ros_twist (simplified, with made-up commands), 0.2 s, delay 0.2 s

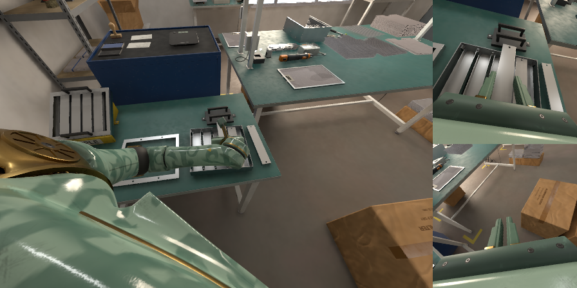R 528 -336 228, 80 -13 -58, -16 -99 0, 9. L 501 254 82, 60 52 -61, 65 -76 0, 37. Base. Head 35 52. Camera 145 43 573, 50 35 -79, 57 -82 0

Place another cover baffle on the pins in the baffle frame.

right_twist: {linear: {x: 0.000, y: 0.000, z: 0.000}, angular: {x: 0.00, y: 0.00, z: 0.00}}
right_gripper: {position: 0.009}
left_twist: {linear: {x: -0.003, y: -0.008, z: -0.025}, angular: {x: 0.03, y: -0.03, z: 0.00}}
left_gripper: {position: 0.027}
cmd_vel: {linear: {x: 0.000, y: 0.000}, angular: {z: 0.00}}
head: {pan: 0.00, tilt: 0.00}
